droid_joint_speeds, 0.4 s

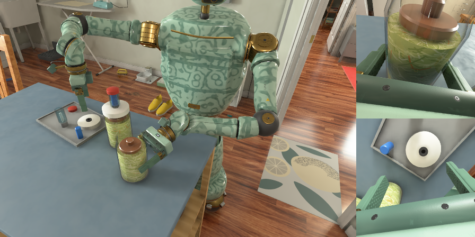R joints 127 73 -113 114 -117 106 -118, 446 -368 133, 1 0 -100, -82 -57 -1, 103. L joints 68 16 -86 97 -1 -60 -82, 599 -79 66, 85 -48 -23, -49 -87 0, 93. Torso joints 251. Base. Camera 1023 205 594, -77 -25 -59, -33 94 3

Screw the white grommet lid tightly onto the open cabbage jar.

[-0.38, 0.16, -0.10, 0.01, -0.11, -0.47, 0.11, 0.06, 0.00, 0.00, 0.00, 0.00, 0.00, 0.00, 0.00, 0.22, 0.000, 0.000, 0.000, 0.000]
